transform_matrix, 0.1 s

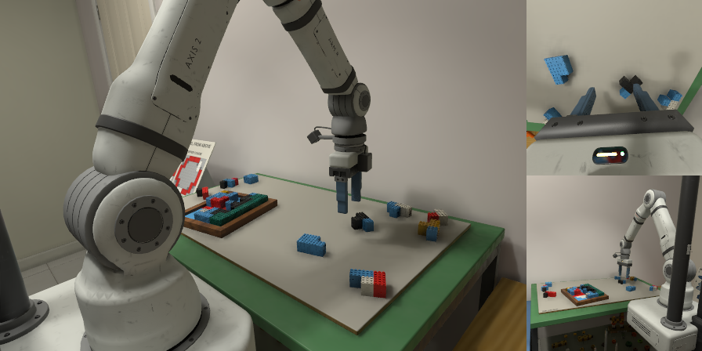R 543 7 82, 0 1 -100, 98 22 0, 69. Base. Camera -61 -403 363, 63 73 -27, 74 -67 -8
matrix: -0.217 0.976 -0.003 0.543 0.976 0.217 0.005 0.007 0.006 -0.002 -1.000 0.082; gripper: 0.069
base: 0.000 0.000 0.000

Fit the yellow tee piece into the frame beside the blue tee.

matrix: -0.222 0.975 -0.001 0.574 0.975 0.222 -0.001 -0.043 -0.001 -0.001 -1.000 0.082
